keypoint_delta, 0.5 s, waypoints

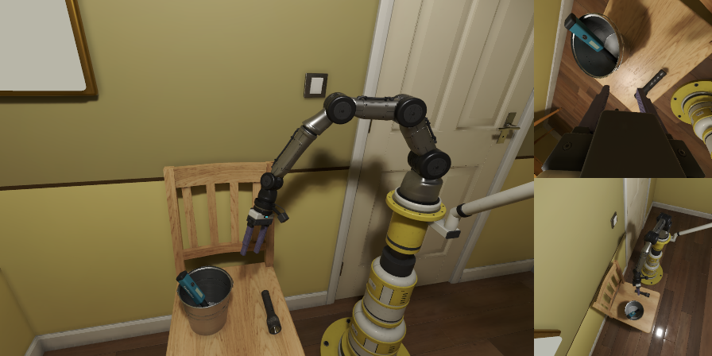R -34 603 700, -26 93 -27, 69 37 62, 50. Camera 1320, 1 44 90, 100 -3 0

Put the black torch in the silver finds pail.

R526595545542501468583476430
